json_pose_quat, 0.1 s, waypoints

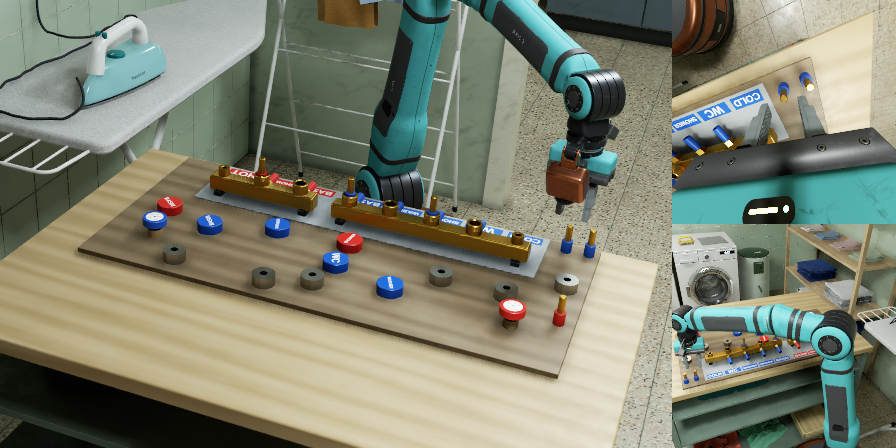R 422 544 99, 0 0 -100, -2 100 0, 38. Base. Camera 2171 1005 1004, -77 -42 -48, -50 86 6
{"arm": {"position": [0.422, 0.544, 0.099], "rotation": [0.001, -0.011, 1.000, 0.001], "gripper": 0.038}, "base": [0.000, 0.000, 0.000]}

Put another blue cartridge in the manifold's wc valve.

{"arm": {"position": [0.422, 0.544, 0.097], "rotation": [0.001, 0.223, 0.975, 0.000]}}
